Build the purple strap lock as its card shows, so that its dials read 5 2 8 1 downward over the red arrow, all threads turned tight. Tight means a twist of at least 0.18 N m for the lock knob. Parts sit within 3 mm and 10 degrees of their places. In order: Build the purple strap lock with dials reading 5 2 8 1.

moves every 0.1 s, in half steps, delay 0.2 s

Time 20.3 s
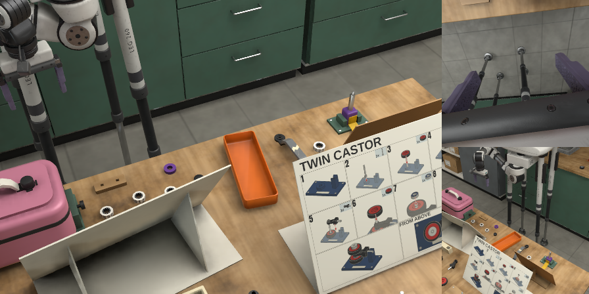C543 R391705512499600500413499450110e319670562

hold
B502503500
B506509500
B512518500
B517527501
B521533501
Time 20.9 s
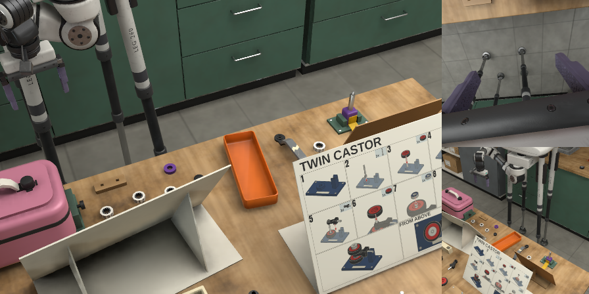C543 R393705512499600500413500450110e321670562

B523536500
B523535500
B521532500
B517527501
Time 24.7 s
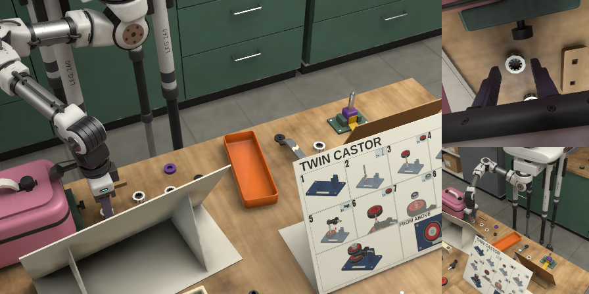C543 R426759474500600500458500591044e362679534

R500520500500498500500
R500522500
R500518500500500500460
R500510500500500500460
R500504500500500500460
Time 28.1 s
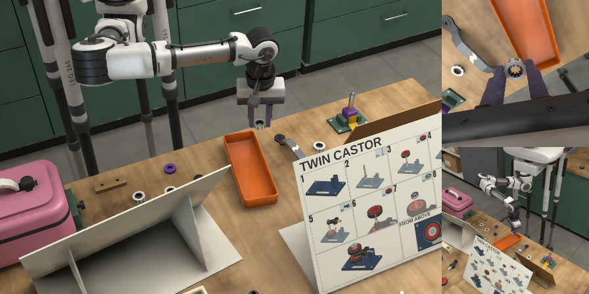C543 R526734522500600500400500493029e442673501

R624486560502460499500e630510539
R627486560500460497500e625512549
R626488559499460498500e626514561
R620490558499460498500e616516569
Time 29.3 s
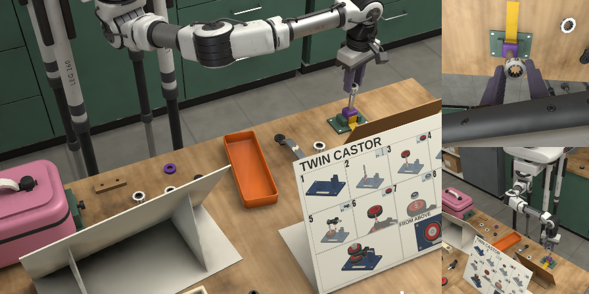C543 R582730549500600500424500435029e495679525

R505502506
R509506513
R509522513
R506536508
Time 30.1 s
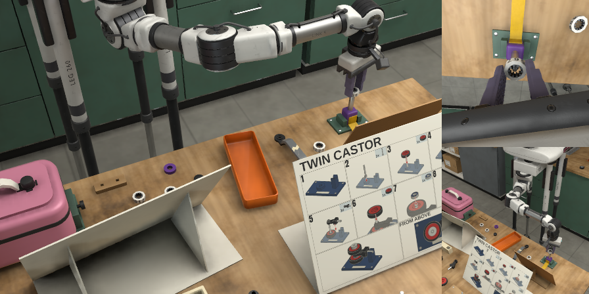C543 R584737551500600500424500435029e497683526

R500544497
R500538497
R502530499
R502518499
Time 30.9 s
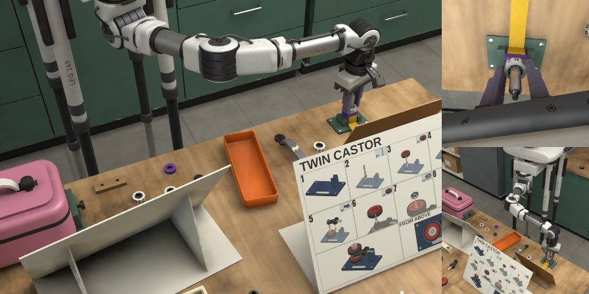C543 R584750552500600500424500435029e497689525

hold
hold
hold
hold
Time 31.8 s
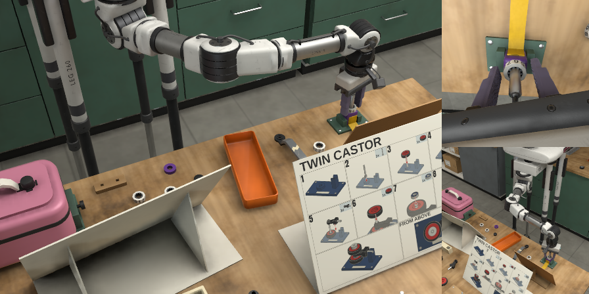C543 R584751551500600500424500435044e497690525

R467406465503490500500e463448479
R442448434501488502500e439470452
R422506414500488500500e418500431
R416556411500490500500e409522427
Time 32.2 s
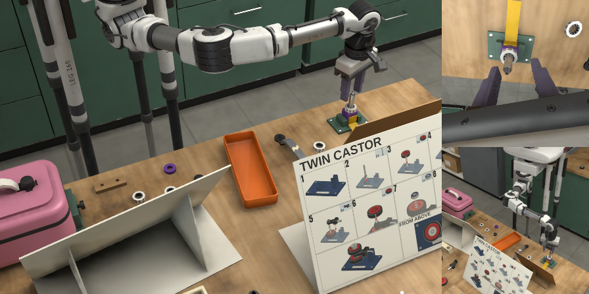C543 R579732546500600500428500431044e490680520

R427582423500490500500e424536441
R452594449500490500500e451546460
R474596472501492502500e476546478
R488572489
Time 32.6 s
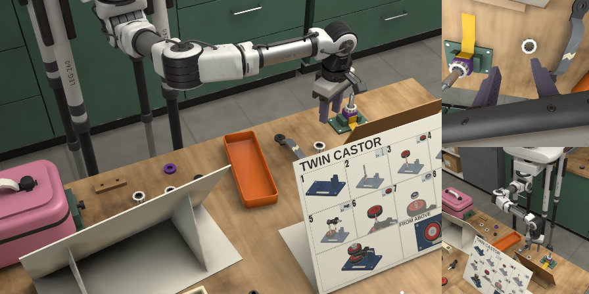C543 R562745529500600500434500425044e473687507

R496542495498498501500
R500518500
hold
hold
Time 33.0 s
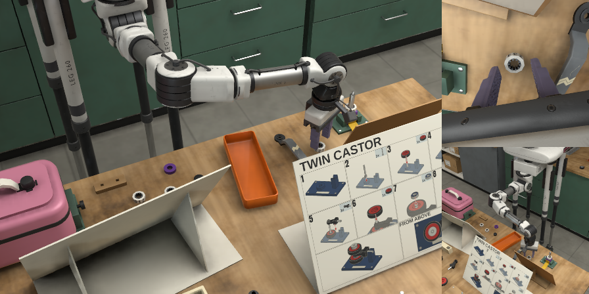C543 R560758526500600500436500423044e472692506

hold
R501508502
R500518503
R500522503
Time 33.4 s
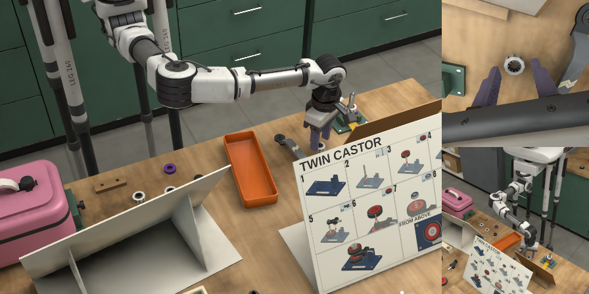C543 R560759527500600500436500423044e473693506

R500518500500502500460
R500510500500500500460
R500502500500500500460
R500500500500500500460
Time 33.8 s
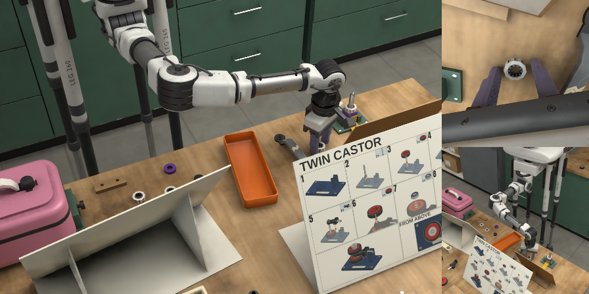C543 R560763527500600500436500423042e473695506

R500500500500500500470
hold
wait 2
R500486500
R500468500
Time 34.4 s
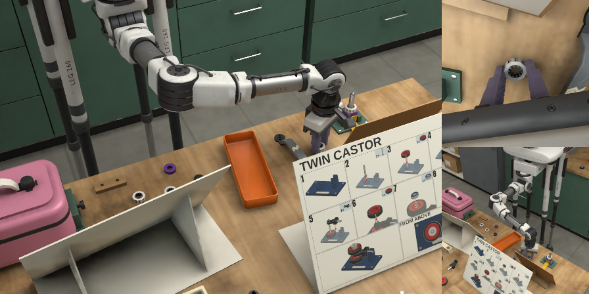C543 R560763527500600500436500423029e473695506

R500434500500504500500e494462502
R503406503500508500500e498448507
R517390517500510500500e513444518
R534394534500510500500e534448531
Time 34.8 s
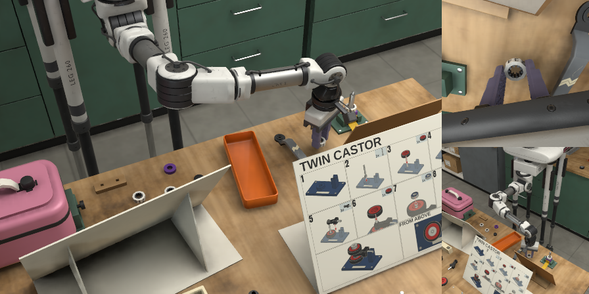C543 R560753527500600500435500424029e472688507

R556418560500512500500e560462546
R573444580500512500500e580476560
R580466585500510500500e584488568
R574480578500510500500e577496569
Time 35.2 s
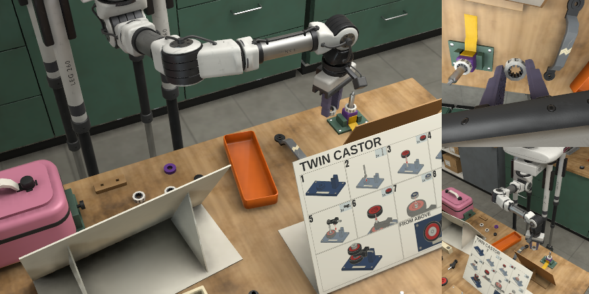C543 R567734534500600500429500429029e480680512

R552496555e554502551
R529506531500504500500
R512508511
hold
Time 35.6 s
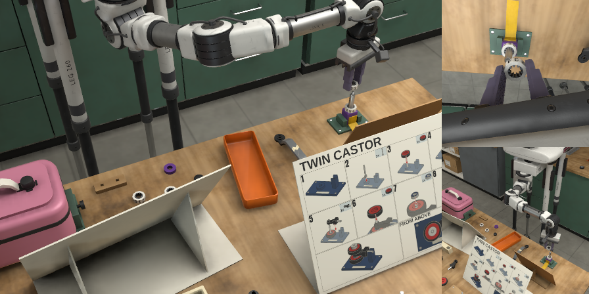C543 R583729551499600500424500434029e497679527

hold
hold
R499514498
R499530498
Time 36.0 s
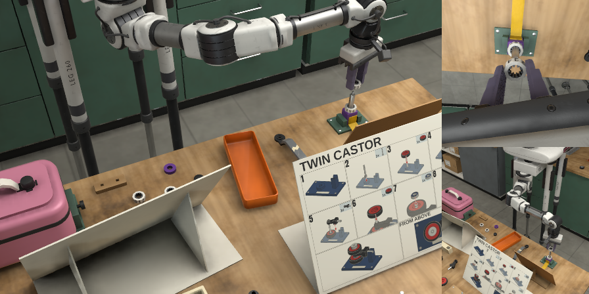C543 R584730552500600500424500435029e497680528

R499548498
R500558500
R500560500499500498500e498522491
R499556498
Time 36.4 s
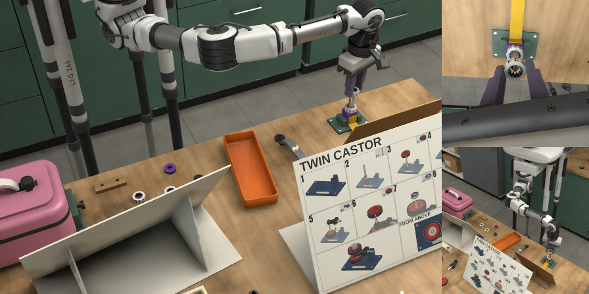C543 R584737552499600500424500435029e497683526

R499538498
R502522499
R502508499
hold
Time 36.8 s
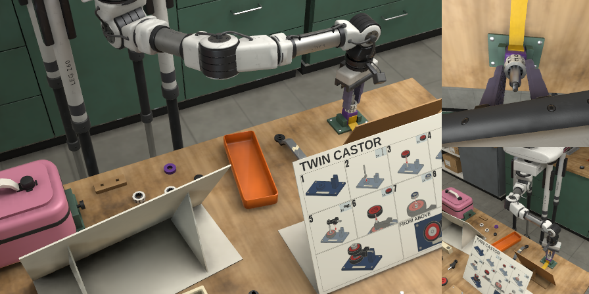C543 R584747552500600500424500435029e497687525

hold
R499504498500500500515
hold
hold
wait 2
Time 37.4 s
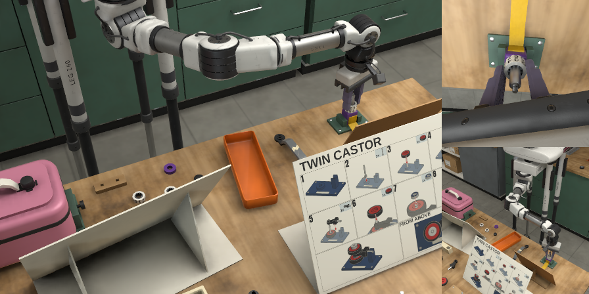C543 R583748551500600500424500435043e497688525

hold
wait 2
R500470500
R497438497500498500500
R474416485e473454486
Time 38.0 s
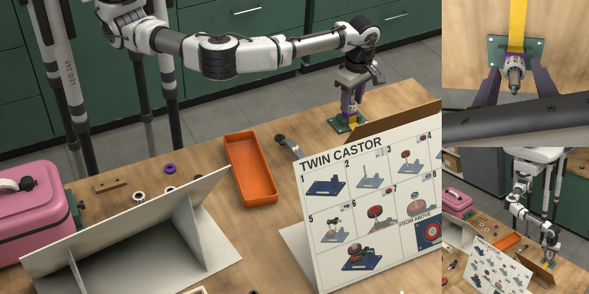C543 R583746552500600500424500435044e497687525

R443418470500498500500e446448464
R409452451500496500500e416464438
R387494438e393486423
R378516433501498502500e377498423
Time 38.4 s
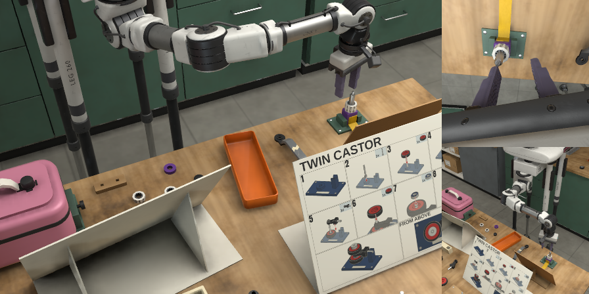C543 R575731547501600500425500434044e491680521

R376518435501498502500e378500436
R376516435500498500500e372504446
R375516433500496500500e369506457
R373518434e365506468
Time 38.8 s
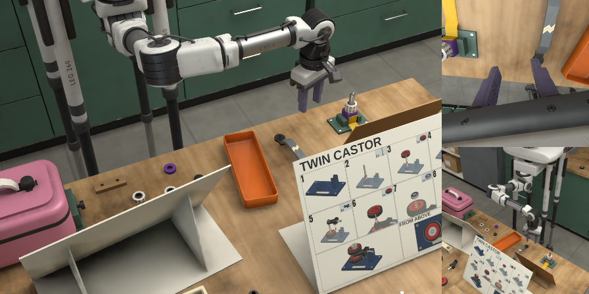C543 R549734533501600500426500432044e466678506

R373520434501498502500e364510479
R375518433501498502500e365514489
R375518433501496502500e364518500
R375518433e366518512
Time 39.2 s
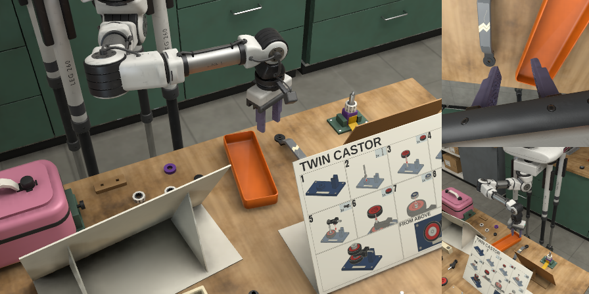C543 R522738519501600500428500431044e437679499

R375518436500498500500e368520523
R375518436500498500500e371520533
R376520435498498501500e380520541
R376526435500498503500e388522548
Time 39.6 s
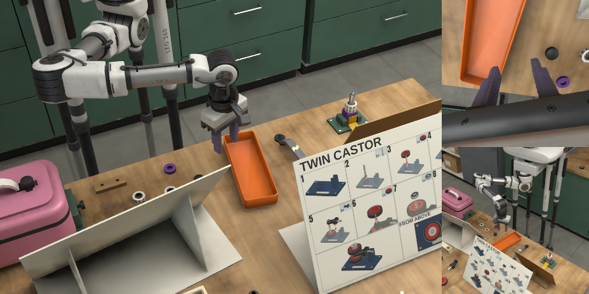C543 R492742504501600500429501429044e401684503

R382534438500496503500e402528549
R406552451e429534540
R435566466e452538527
R466556482e473528515
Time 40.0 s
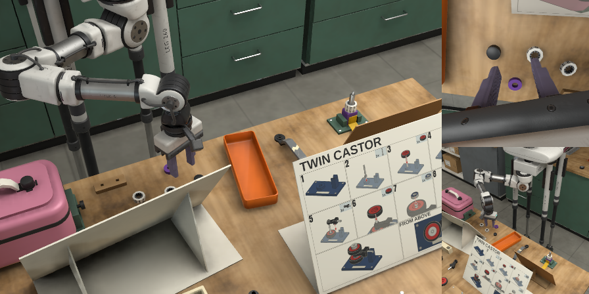C543 R468750491500600500431500428044e380690513

R488536492e493514504
R499518498
hold
hold
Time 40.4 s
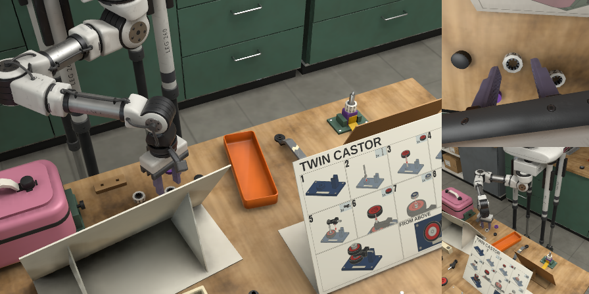C543 R463758489500600500431500428044e377695515

R500500500
R500502500
R503510503500504500500
R504520505500508500500
R504522505500508500500
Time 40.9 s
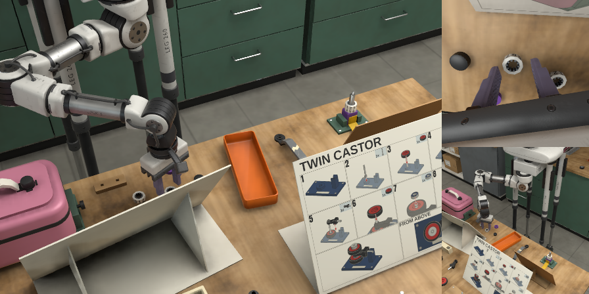C543 R463759489500600500430500428044e377695515

R501520502500504500460
R500512500500500500460
R500504500500500500460
hold
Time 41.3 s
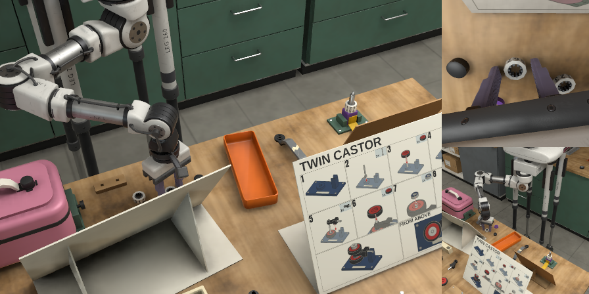C543 R464763489500600500428500431044e377697514

hold
R500500500500500500463
hold
hold
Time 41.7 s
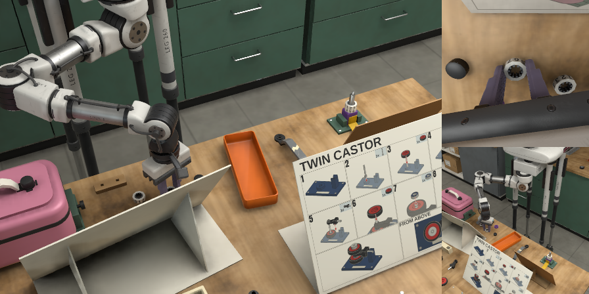C543 R464763490500600500428500431029e377697514

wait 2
R500484500
R503466500
R518436509500506500500e507464496
R538414520500512500500e524450488
R572424539500516500500e554452470
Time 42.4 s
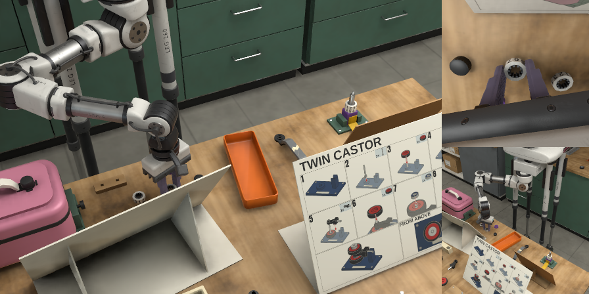C543 R464760490500600500428500431029e377696515

R599450552502518499500e582464457
R616470559502518499500e600472451
R618478562502518499500e612476455
R618480562500518500500e620478462
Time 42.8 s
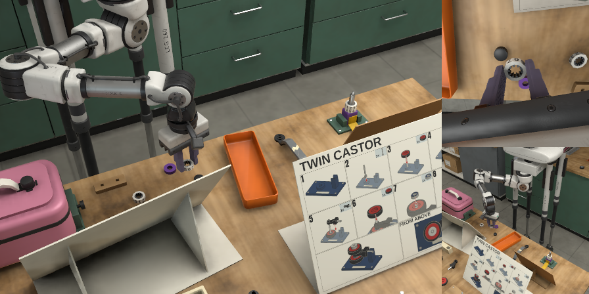C543 R478745497500600500420500439029e388686509

R618482562500518500500e624480470
R618482562502518499500e626476482
R618480562502518499500e624476492
R618480562500518500500e626482500
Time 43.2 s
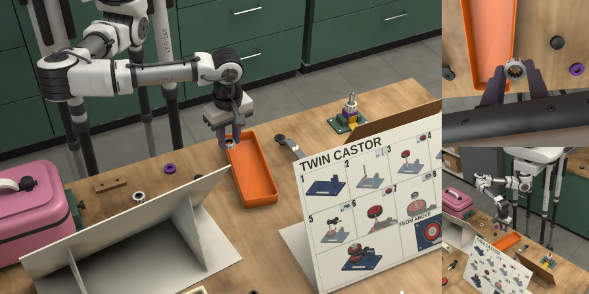C543 R504740510499600500413499451029e414681500

R618482562499518498500e627484510
R616482562499518498500e625486520
R616480562502518499500e621490528
R617482561502518499500e622494538
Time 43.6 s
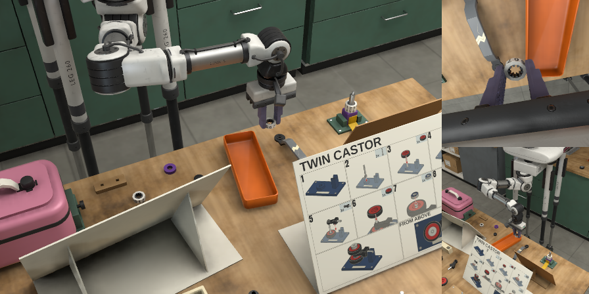C543 R529736523499600500407499463029e442676500

R617482561499518498500e620496548
R617482561499518498500e614496558
R616482559500518500500e612500567
R612486557500516500500e605506574
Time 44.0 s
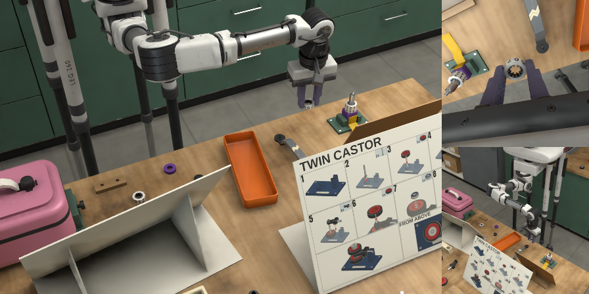C543 R558731538500600500402500478029e475675512

R602494552499514498500e593510576
R569504535499512498500
R538510517
R514510501
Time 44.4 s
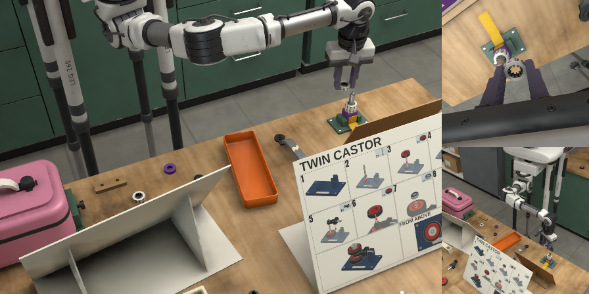C543 R581729551499600500401499490029e495676527

hold
hold
R500500500
R500502500
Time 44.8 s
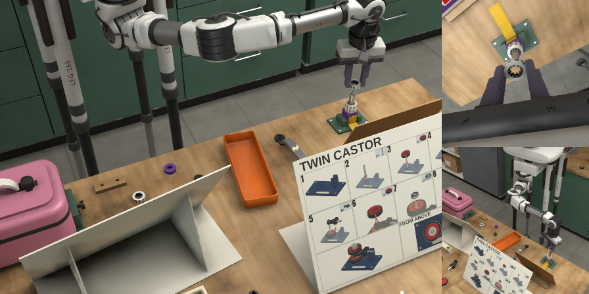C543 R584730552500600500400500491029e496677528

R500512500
R498524501
R498540501
R500550500
R500552500e500516494
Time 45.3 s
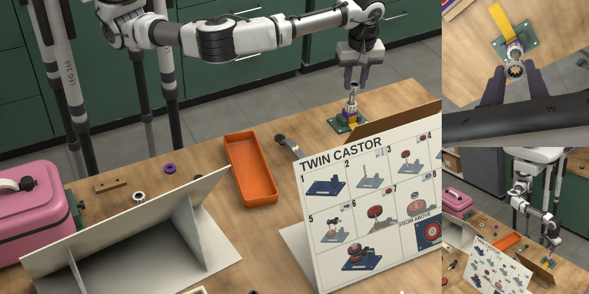C543 R583734552500600500400500491029e497680527

R500546500e498514494
R499530498
R499516498
R500506500
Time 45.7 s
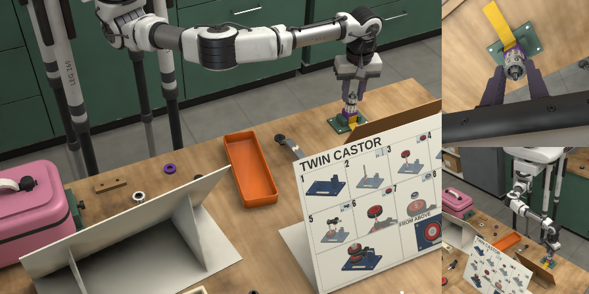C543 R583744552500600500400500491029e497684526

R500504500
hold
hold
R500504500500500500515
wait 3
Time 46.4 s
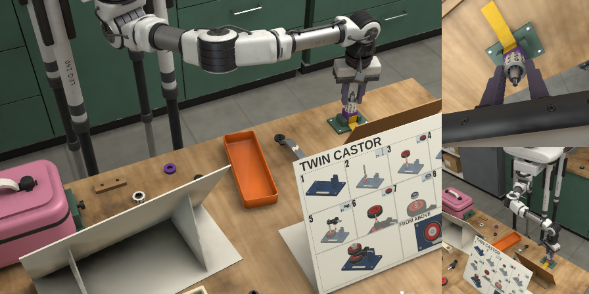C543 R583745552501600500400501491029e497684525

hold
hold
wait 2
R500470500500502500500
R495438497
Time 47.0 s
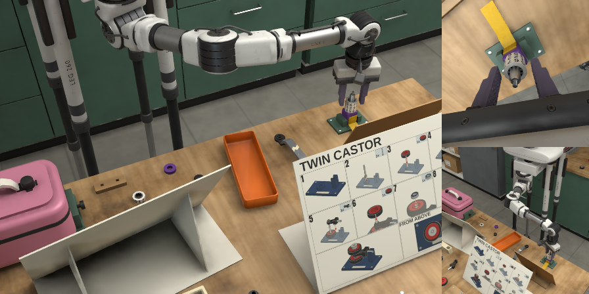C543 R583745552500600500400500491044e497684525

R463426481500502500500
R426438463500504500500e430454452
R395468447500504500500e403462432
R380498442500504500500e385478427
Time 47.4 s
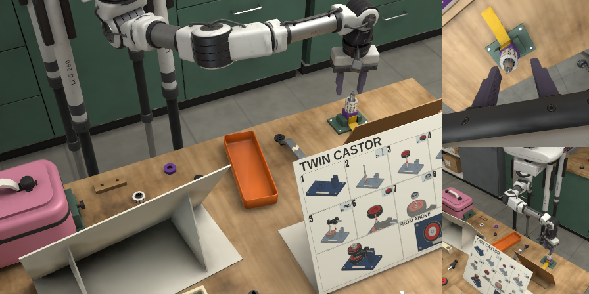C543 R576732548501600500400501494044e489677521

R373514440501504502500e379488432
R372516438501504502500e374492441
R372514438501506502500e369498451
R372516438e367500464
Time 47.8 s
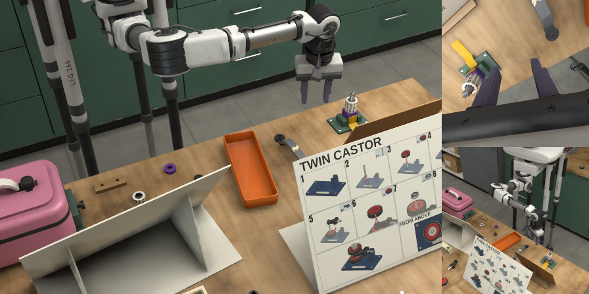C543 R549733535501600500400501496044e463673506

R372516438500504500500e363502475
R372516438500504500500e361506484
R372514438501504502500e360508496
R372516438500504503500e362510507
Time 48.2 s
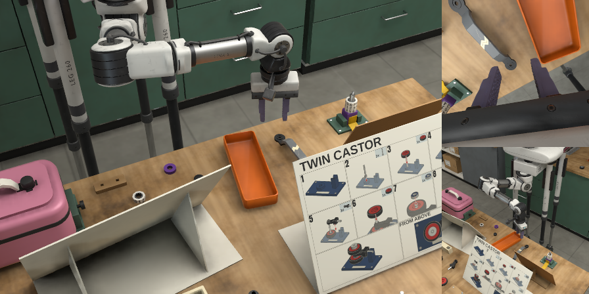C543 R522737522501600500400501500044e433674500

R372516438500506503500e364512519
R372516438e366514530
R370516440500504500500e367518542
R370516440500504500500e375520551
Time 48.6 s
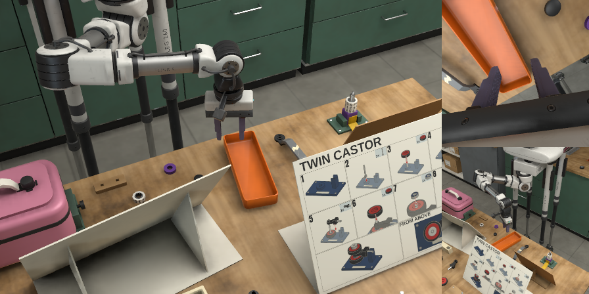C543 R498739511500600500400500503044e411675502

R372516438500504500500e385520559
R373518440500504503500e396522562
R373524440500506503500e410524564
R380534442e421526562
